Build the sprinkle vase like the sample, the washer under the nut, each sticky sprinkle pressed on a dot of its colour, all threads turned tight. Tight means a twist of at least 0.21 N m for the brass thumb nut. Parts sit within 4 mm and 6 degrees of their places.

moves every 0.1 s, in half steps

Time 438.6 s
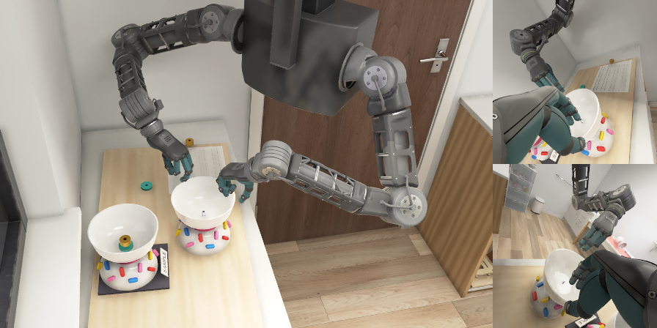C539 R461744535505600496583493445030t515525625i524569625m506570626r490540566e418696635 L503743514494600504582507443030t515475624i523431626m506431625r490460566e607728493

R487500484 B492508492
R483500486500498500500 B491508492
R482500483500496500500 B491508491
R481500482500496500500 B491509491
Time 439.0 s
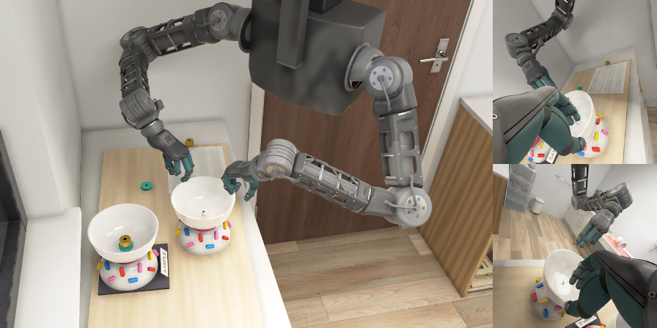C539 R461745536506600496583493445030t515525625i524569625m506570626r490540566e424699636 L506743516494600504580507441030t515475624i523431626m506431625r490460566e610728493

R481500478500496500500 B490509490
R482500480500496500500 B489509490
R481500482500496500500 B489509489
R479500478500496500500 B489510489
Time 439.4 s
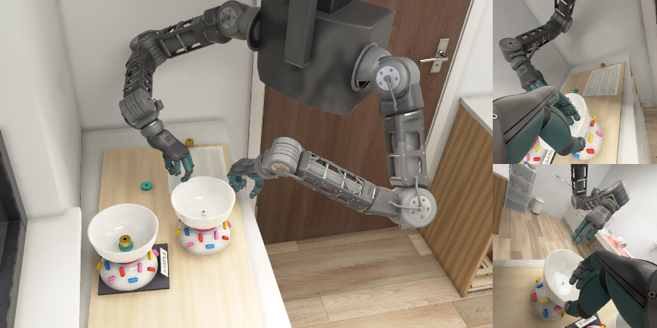C539 R461744535506600496583493445030t515525625i524569625m506570626r490540566e432702637 L510743518494600504579507439030t515475624i523431626m506431625r490460566e613728493

R478500475500496500500 B488510489
R478500475500494500500 B487510489
R478502480 B488511488
R477500474499496502500 B487511488
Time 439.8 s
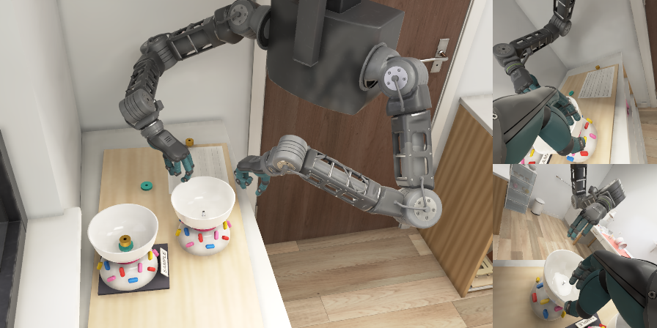C539 R462745535506600496583493445030t515525625i524569625m506570626r490540566e440704636 L515743522494600505576507436030t515475624i523431626m506431625r490460566e617728492

R477498470499494502500 B486510488
R477500477502494501500 B487510488
R477500474500496500500 B487510487
R477500470500496500500 B486510487
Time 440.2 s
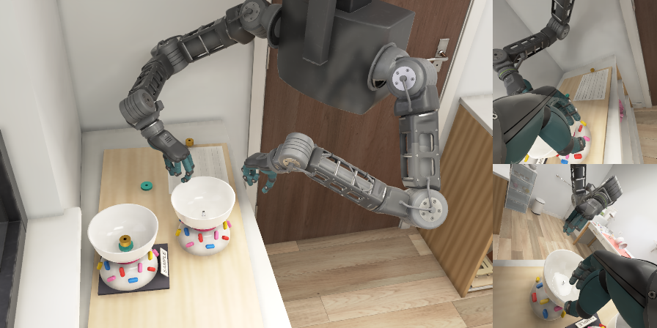C539 R462745535506600496584493446030t515525625i524569625m506570626r490540566e448706635 L519743525495600505574507433030t515475624i523431626m506431625r490460566e620728492

R477500474500496500500 B486510488
R478500472500494500500 B486510488
R477500470500494500500 B486510488
R477500470499496502500 B486510488
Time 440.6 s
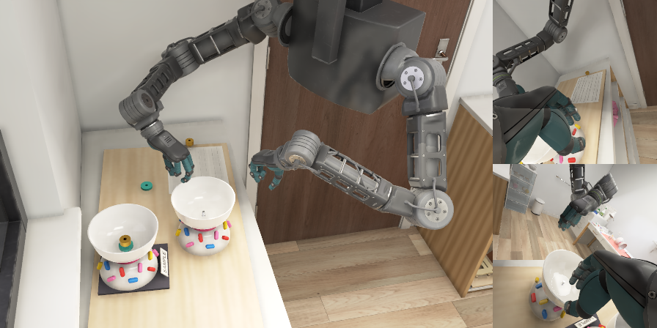C539 R462744535506600496584492446030t515525625i524569625m506570626r490540566e457707633 L524743529495600505571507430030t515475624i523431626m506431625r490460566e624728492

R478500472499496502500 B486509488
R478500472500494500500 B486509488
R478500472 B486509488
R480500472500496500500 B486508488
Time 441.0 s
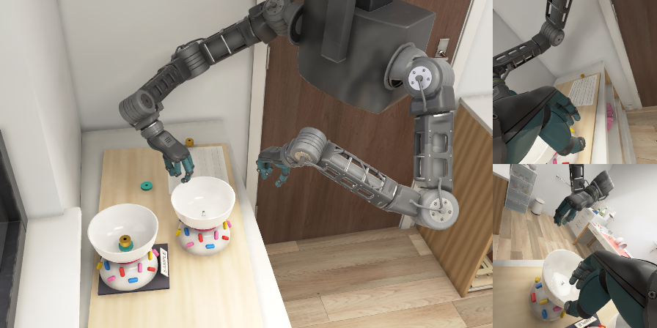C539 R462745535506600496584493446030t515525625i524569625m506570626r490540566e465707630 L529743532495600505569507428030t515475624i523431626m506431625r490460566e627728492

R481500475 B487508489
R479500474500496500500 B488508489
R482500470499494502500 B488508489
R482500473 B488507490
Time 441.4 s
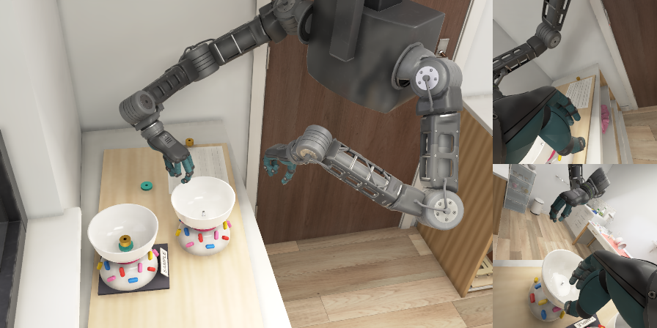C539 R462745534506600496584493446030t515525625i524569625m506570626r490540566e472705627 L534743536495600505566507425030t515475624i523431626m506431625r490460566e630728492

R484500477502496501500 B488506490
R483498479500496500500 B488506491
R484500477500496500500 B489506491
R486500478 B490506492
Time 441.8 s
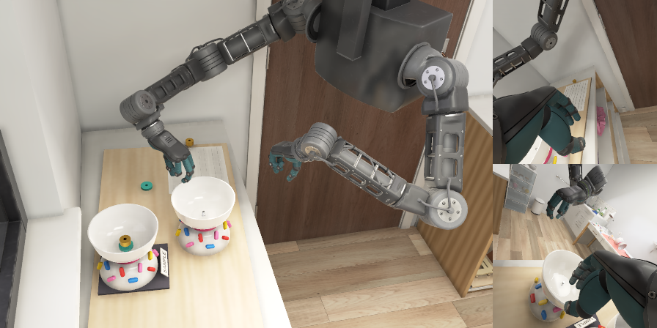C539 R462745535506600496584493446030t515525625i524569625m506570626r490540566e479704625 L538743539495600505564507423030t515475624i523431626m506431625r490460566e633728492

R485500480500498500500 B491505492
R486500481500496500500 B491504493
R490500483 B492504493
R491500484 B493504494
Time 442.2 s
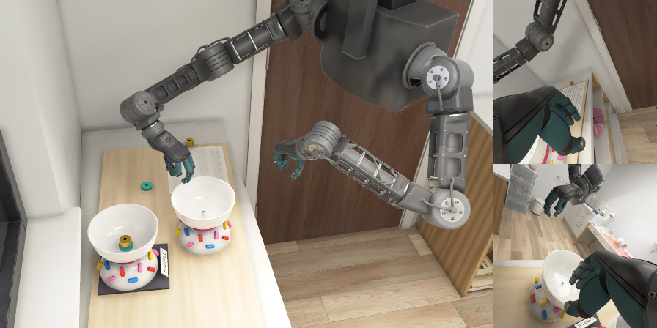C539 R462745535506600496584493446030t515525625i524569625m506570626r490540566e484701621 L540743541495600506562507422030t515475624i523431626m506431625r490460566e635728492

R491500484499498502500 B494504495
R489498488 B494503496
R492500490500498500500 B495502496
R495502494 B496502496
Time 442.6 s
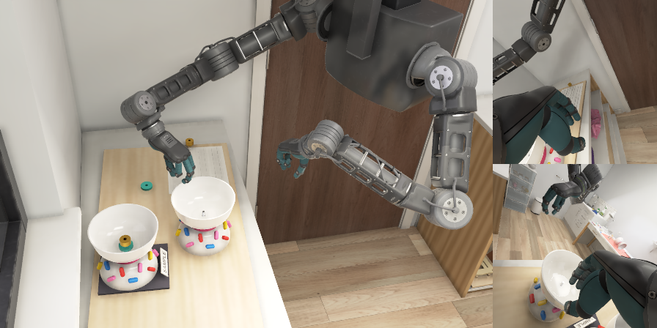C539 R463745535506600496584493446030t515525625i524569625m506570626r490540566e487700619 L543743543496600506561507421030t515475624i523431626m506431625r490460566e636728492

R494500491 B497502497
R497498493 B497501498
R498500496
R499500502500498500500
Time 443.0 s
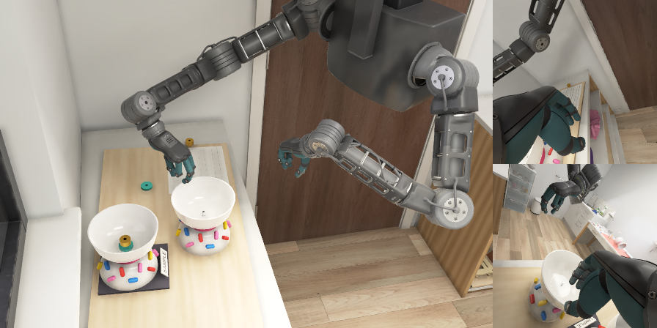C539 R463744535506600496583493445030t515525625i524569625m506570626r490540566e489699618 L543743543496600506561507421030t515475624i523431626m506431625r490460566e636728493

hold
R499500497
hold
hold
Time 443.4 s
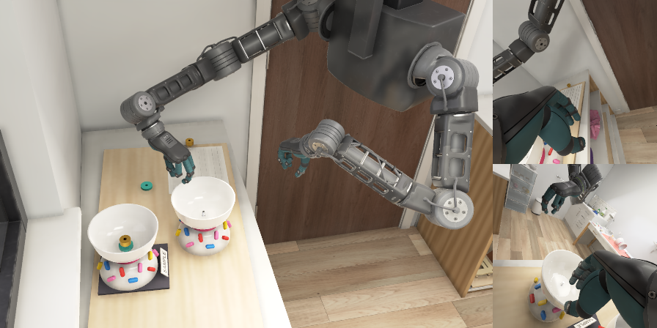C539 R462745535506600496584493446030t515525625i524569625m506570626r490540566e489699618 L543743544496600506561507421030t515475624i523431626m506431625r490460566e636728493

hold
Rt500499500m500499499
Rt500494501i499507502m500494497
Rt500482502i497520503m499482483
Rt500471500i495528500m499475463
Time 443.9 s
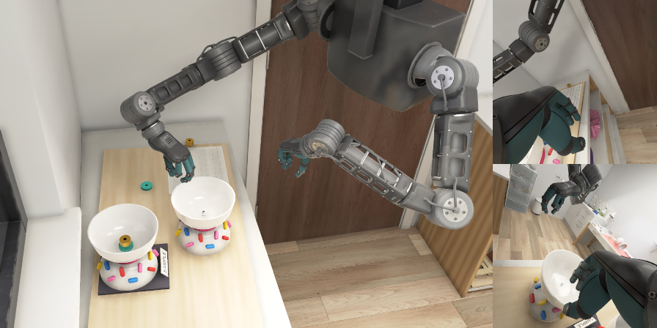C539 R462745534506600496584493446037t515518626i523578628m506561620r490540566e489699618 L543743543496600506561507421030t515475624i523431626m506431625r490460566e636728493

Rt500471497i493527496m500481460
Rt500480497i494517496m501493473
Rm501499488
Rm501500495
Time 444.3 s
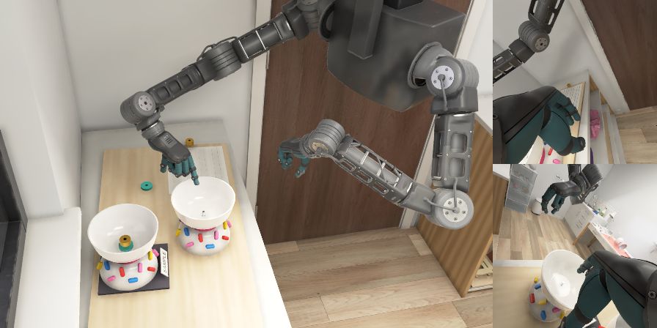C539 R462745535506600496584493446070t515489623i515605624m506543579r490540566e489699618 L543743543496600506561507421030t515475624i523431626m506431625r490460566e636728493

Rm500501495
hold
hold
hold
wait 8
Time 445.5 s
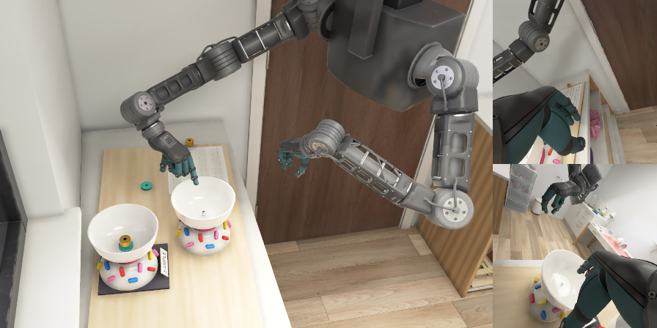C539 R462745535506600496584493446071t515488623i515605624m506544574r490540566e489699618 L543743543496600506561507421030t515475624i523431626m506431625r490460566e636728493

R493476507500504500500t500516501i500489501 L513500475500494500500
R482458519502512501500t500517501i500488501 L527500446498486499500
R458476547502526501500t500514501i500487501 L541502416499478497500
R435512574503540502500t500512500i500488500 L549502400499476497500
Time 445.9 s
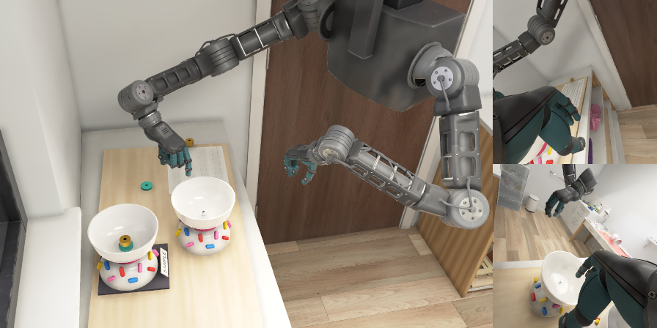C539 R458739539505600496578494438049t515504624i515592625m506544574r490540566e487698624 L548743533496600505568506427030t515475624i523431626m506431625r490460566e647724489

R427544585503544502500t500507500i500489500 L554504394499476497500
R428560579503542502500t500506500i500496500 L555504392498476496500e595444483
R430572573502540501500t500501500i500499500 L554502389498474496500
R433578573502538501500t500506500i500495500m500500499r500500499 L554502389498476496500
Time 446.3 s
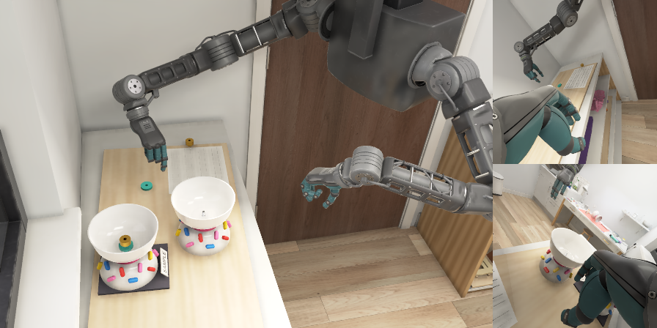C539 R442751557502600497554496416037t515511624i515583626m506544574r490540566e487702639 L561743509497600503581504441030t515475624i523431626m506431625r490460566e667712485

R437584571503536502500t500501500i500498500m501500500r500500501 L554502389497476498500
R439588565503536502500t500505500i500495500r500501500 L554502389498476499500e568432500
R446598557503534502500t500498500i500501500m500500501r500500501 L553504391499476497500e555448509
R455600547503530502500 L553504391498474496500e545468516
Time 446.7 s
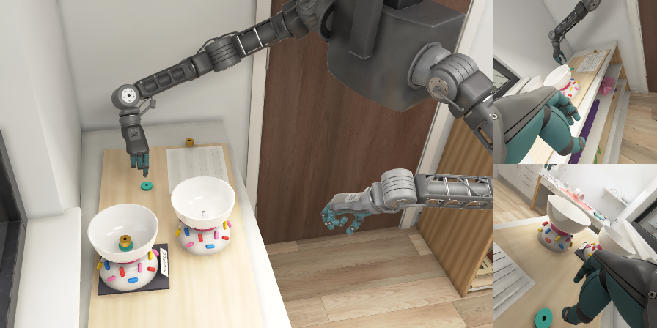C539 R428771572501600499530499405031t515515624i515579626m507544574r490540566e489706643 L573744485498600502590503456030t515475624i523431626m506431625r490460566e682697485

R474578528502520501500 L553502388498472496500
R488548511502510501500 L551500394498472496500
R496520502i500501500 L536500423497478498500
L522502454497486498500
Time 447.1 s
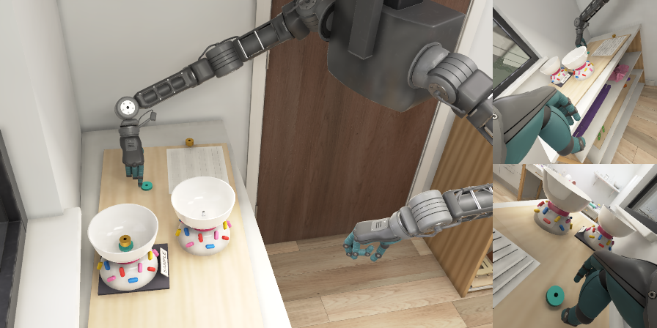C539 R425783576501600500520500402035t515512624i515581626m506544575r490540566e491708640 L582744465499600501596501473030t515475624i523431626m506431625r490460566e688696489

R500500500 L511502481
hold
hold
hold
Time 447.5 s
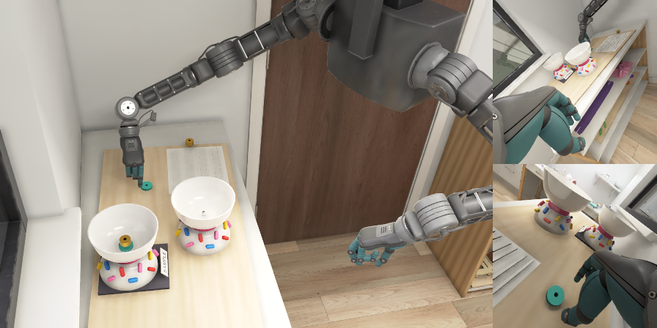C539 R425783576500600500521500402035t515512624i515581626m506544575r490540566e491708640 L584744461500600500597500477030t515475624i523431626m506431625r490460566e689697490

hold
hold
R498500499
hold
hold
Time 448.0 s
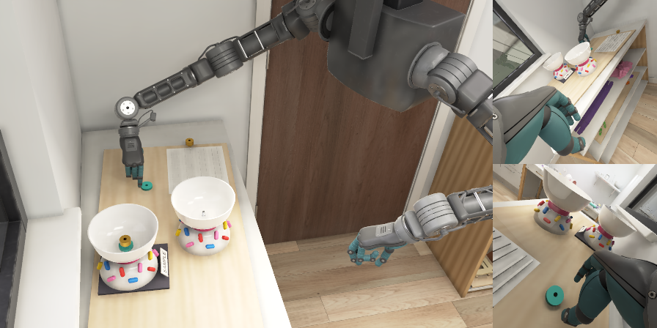C539 R425783576500600500521500402035t515512624i515581626m506544575r490540566e491708639 L584744461500600500597500477030t515475624i523431626m506431625r490460566e688697490

R500500500
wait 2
R517514504499500502500
R532528507e513518538
R529534508 L502500501
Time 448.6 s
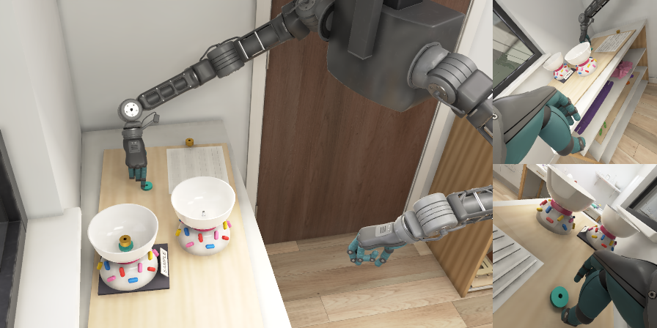C539 R428786576499600500521500402035t515512624i515581626m506544575r490540566e492710643 L584744461500600500597500477030t515475624i523431626m506431625r490460566e688697490

R514530505
R506522499
R503516499
R500510500
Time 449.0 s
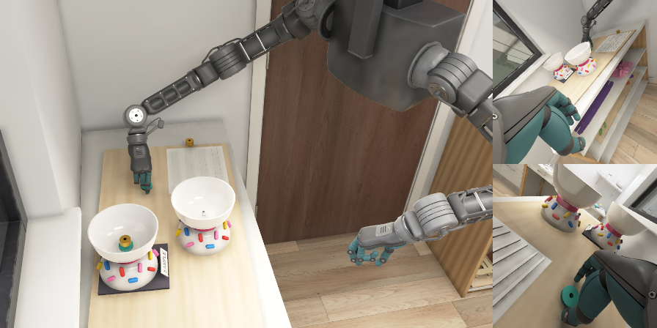C539 R430791577500600500521500402035t515512624i515581626m506544575r490540566e493712643 L584744461500600500597500477030t515475624i523431626m506431625r490460566e688696490

R497506501
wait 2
L500500500
hold
Rt499505500i500495500
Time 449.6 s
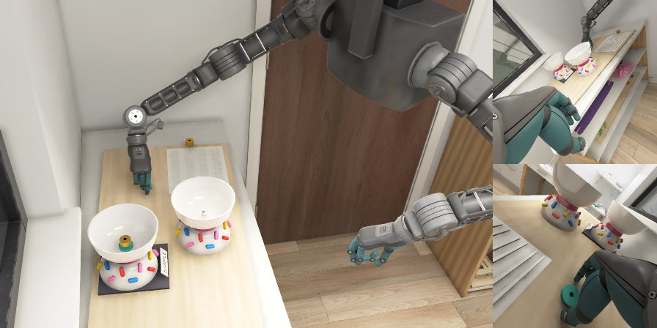C539 R430791577500600500521500402035t516512624i515581626m506544575r490540566e493712642 L584744461500600500597500477030t515475624i523431626m506431625r490460566e688696490

hold
hold
Rt499505500i500495500
Ri500494500
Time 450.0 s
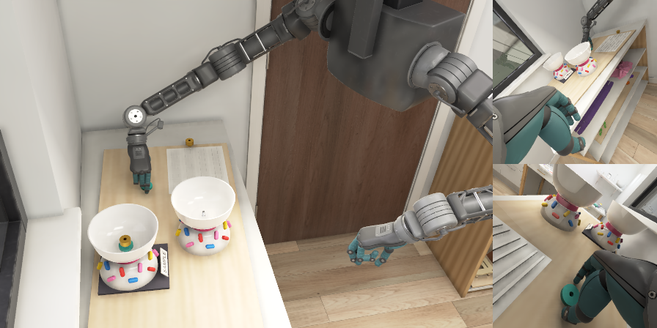C539 R429791577500600500521500402030t516515624i515577626m506544575r490540566e493712642 L584744461500600500597500477030t515475624i523431626m506431625r490460566e688696490

hold
Rt500499500i500494500
Ri500494500
Ri500493500
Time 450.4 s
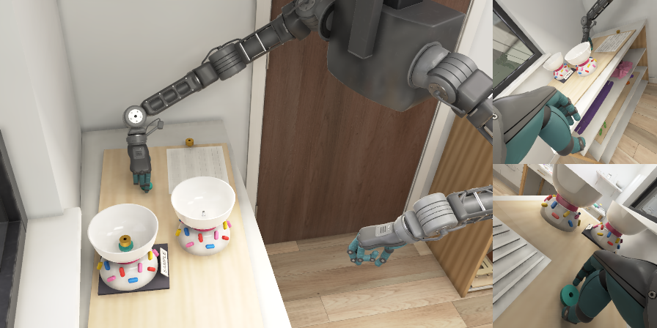C539 R430791576500600500521500402028t515515625i515572626m506544575r490540566e493712642 L584744461500600500597500477030t515475624i523431626m506431625r490460566e688696490

Ri500493500
R502504504500500500500i501492499
Ri501491499
Ri501492500
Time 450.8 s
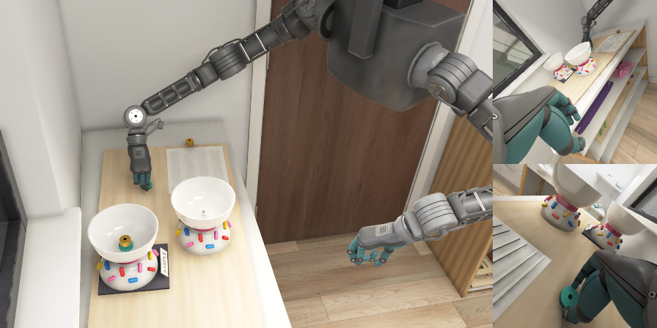C539 R430791577500600499521500402023t515515624i516563626m506544575r490540566e493712642 L584744461500600500597500477030t515475624i523431626m506431625r490460566e688696490

Ri500497500
Rt500507500i500497499m500500499r500500499
Rt500512498i500494497m500500497r500500497
Rt500515498i501490497
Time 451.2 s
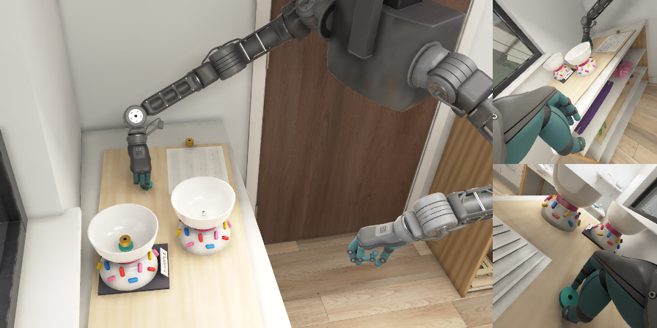C539 R430791577499600500521500402021t515516624i515562625m506544573r490540564e493712642 L584744461500600500597500477030t515475624i523431626m506431625r490460566e688696490

Ri502490497m500500497r500500497
Rt501514498i502488496m500500497r500500497
R503498499m500500497r500500497
R503488499m500500497r500500497
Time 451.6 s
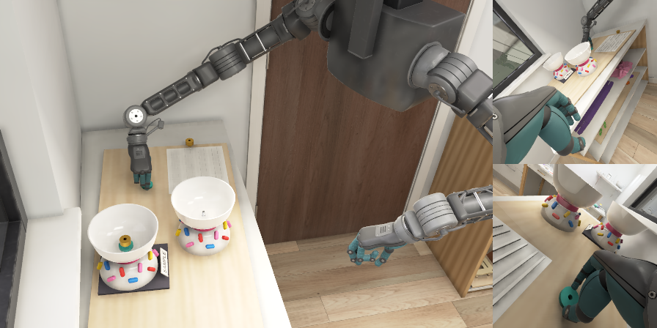C539 R430791577500600500521500402021t515517624i516562625m506544570r490540561e493712643 L584744461500600500597500477030t515475624i523431626m506431625r490460566e688696490

R505466496
R511442488500498500500i502489497m500500497r500501497
R527416468500494500500
R545400446500492500500m500500497r500501498
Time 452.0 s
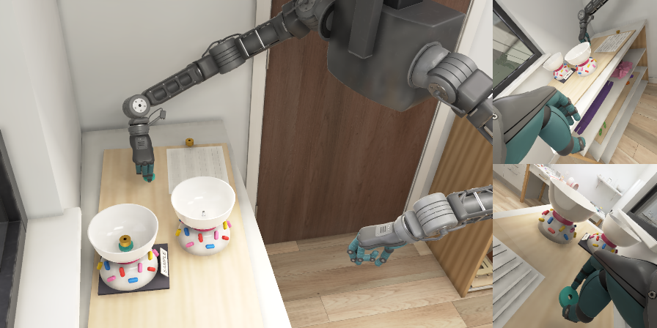C539 R434776572499600500523500403021t515517624i516562625m506544566r490541558e493710649 L584744461500600500597500477030t515475624i523431626m506431625r490460566e688696490

R558402430500490500500
R566412422499490497500m500500497r500501499e486482495
R568420416499488497500
R570424412500488500500
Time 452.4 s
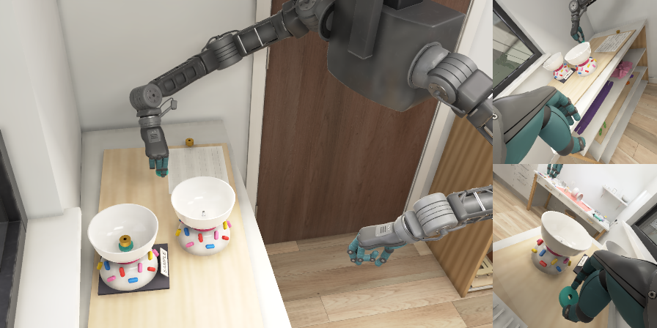C539 R448757554500600500531500405021t515517624i516562626m507544563r490542557e490707649 L584744461500600500597500477030t515475624i523431626m506431625r490460566e688696490

R575432408500488500500m500501499r500501499
R576438407499488497500
R576446404498488499500
R577460405500488500500
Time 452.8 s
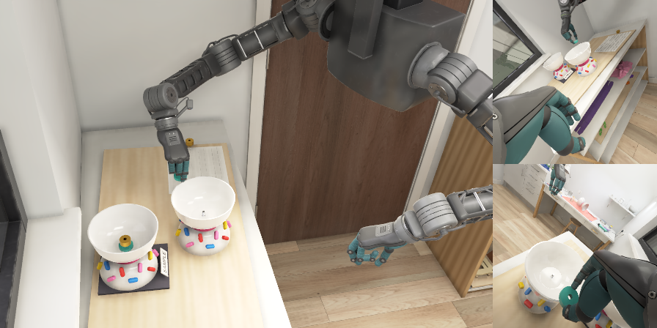C539 R463746536500600499539499408021t515517624i516562626m507545562r490543556e489706637 L584744461500600500597500477030t515475624i523431626m506431625r490460566e688696490

R564494421500488500500
R548530441498490499500
R525554471498494499500
R508564491
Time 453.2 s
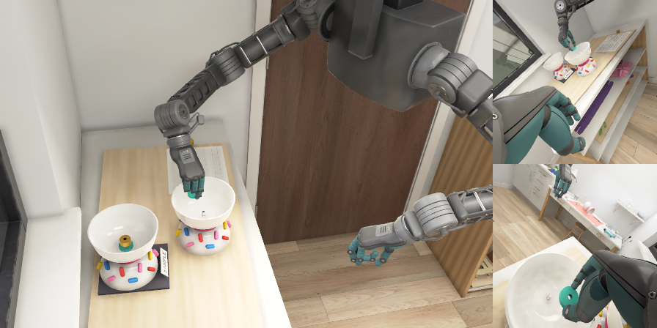C539 R474751523500600499545499411021t515517624i516562626m507545562r490543556e492708626 L584744461500600500597500477030t515475624i523431626m506431625r490460566e688696490

R500560500
R500548500
R498532499
R498518499
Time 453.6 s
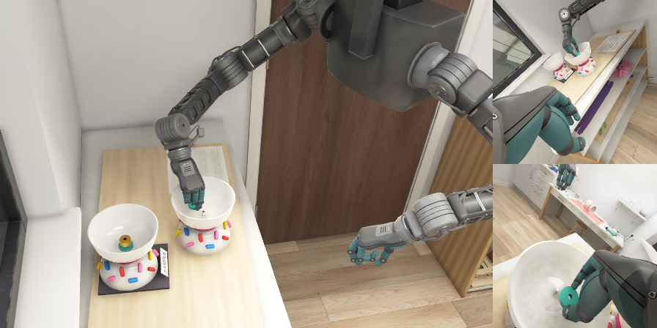C539 R474760523500600499545499411021t515517624i516562626m507545562r490543556e494711625 L584744461500600500597500477030t515475624i523431626m506431625r490460566e688696490

R500508500
hold
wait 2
R502500501
R507500500
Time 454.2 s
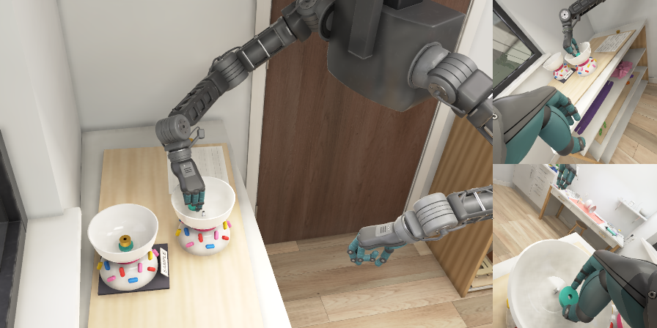C539 R474761523500600499545499411021t515517624i516562626m507545562r490543556e495712625 L584744461500600500597500477030t515475624i523431626m506431625r490460566e688696490

R510500500
R510500500
R510502500e497498505
R512504501
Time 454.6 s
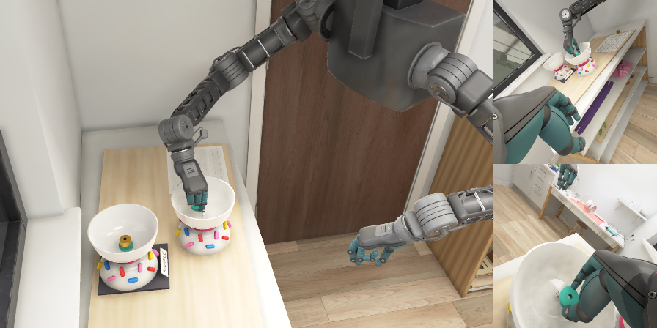C539 R476762523500600499545499411021t515517624i516562626m507545562r490543556e495712626 L584744461500600500597500477030t515475624i523431626m506431625r490460566e688697490

R511502498
R511502498
R511504498
R510506500
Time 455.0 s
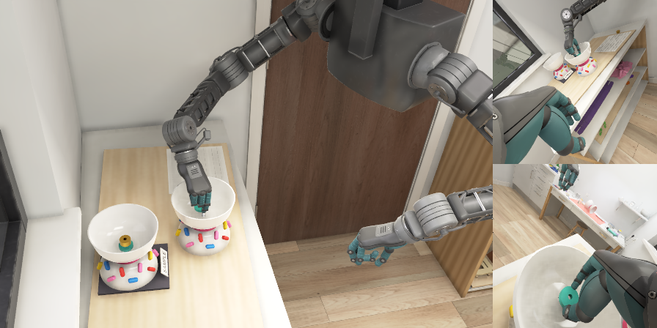C539 R478762522500600499545499411021t515517624i516562626m507545562r490543556e495712627 L584744461500600500597500477030t515475624i523431626m506431625r490460566e688697490

R509508501
R507508500
R503510499t502513498
R501510498
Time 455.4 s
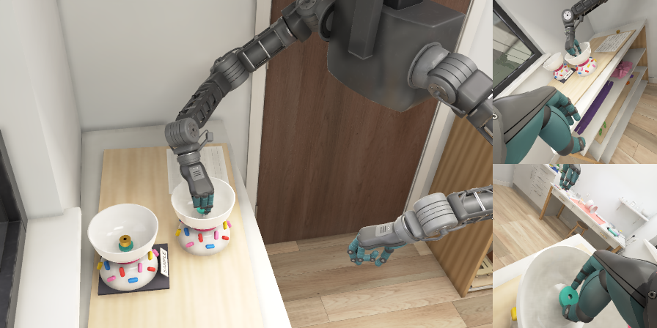C539 R480764522500600499545499411021t515517624i516562626m507545562r490543556e495713627 L584744461500600500597500477030t515475624i523431626m506431625r490460566e688697490

R500510500
R500510500
R500510500
R500508500
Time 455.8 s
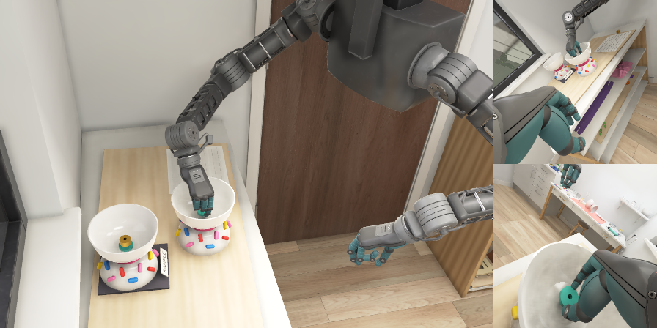C539 R480766522500600499545499411021t516517624i516562626m507545562r490543556e496714627 L584744461500600500597500477030t515475624i523431626m506431625r490460566e688697490

R500508500
R500510500
R500510500
R500510500
